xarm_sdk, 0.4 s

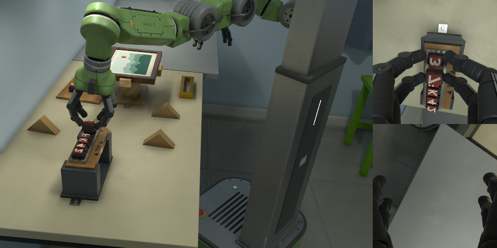R 364 -110 96, 0 -1 -100, 34 94 -1, 126, tips 18 -74 147, 18 74 147, -18 74 147, -18 -74 147. L 130 679 142, 17 3 -99, -74 -66 -14, 23, tips 18 19 147, 18 -20 147, -18 -20 147, -18 20 147. Base. Camera -592 1201 672, 54 -67 -52, -74 -66 9
right.set_servo_cartesian([364.3, -110.2, 96.2, -179.6, -0.1, 160.3])
right.set_gripper_position(850)
right.move_thumb(18.4, -73.8, 146.7)
right.move_index(18.4, 73.7, 146.7)
right.move_middle(-18.4, 73.7, 146.7)
right.move_ring(-18.4, -73.7, 146.7)
left.set_servo_cartesian([130.0, 679.0, 142.3, -171.7, -5.0, -49.0])
left.set_gripper_position(154)
left.move_thumb(18.4, 19.3, 146.8)
left.move_index(18.4, -19.5, 146.6)
left.move_middle(-18.4, -20.3, 146.6)
left.move_ring(-18.4, 20.0, 146.7)
base.move(0.0, 0.0, 0.0)

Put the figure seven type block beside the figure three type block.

right.set_servo_cartesian([364.5, -109.6, 96.5, -179.7, 0.0, 160.3])
left.set_servo_cartesian([131.7, 680.1, 128.7, -171.7, -5.0, -49.5])
left.set_gripper_position(153)
left.move_thumb(18.4, 19.0, 146.5)
left.move_index(18.4, -19.3, 146.7)
left.move_middle(-18.4, -13.6, 144.8)
left.move_ring(-18.4, 14.5, 145.1)
